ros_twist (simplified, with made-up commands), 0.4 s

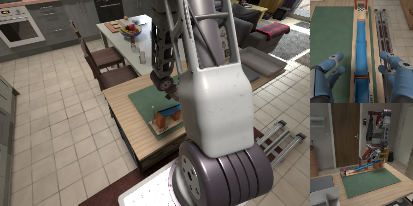R 526 -253 183, 0 -61 -80, -100 -2 2, 80, tips 18 -48 146, 18 48 147, -18 48 146, -18 -48 147. Base. Head -31 49. Camera 165 150 744, 56 -34 -76, -52 -85 0

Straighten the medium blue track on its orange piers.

twist: {linear: {x: 0.002, y: -0.070, z: -0.043}, angular: {x: -0.31, y: 0.00, z: 0.02}}
gripper: {position: 0.081}
thumb: {thumb_x: 0.000, thumb_y: 0.000, thumb_z: 0.000}
index: {index_x: 0.000, index_y: 0.000, index_z: 0.000}
middle: {middle_x: 0.000, middle_y: 0.000, middle_z: 0.000}
ring: {ring_x: 0.000, ring_y: 0.000, ring_z: 0.000}
cmd_vel: {linear: {x: 0.000, y: 0.000}, angular: {z: 0.000}}
head: {pan: 0.00, tilt: 0.00}
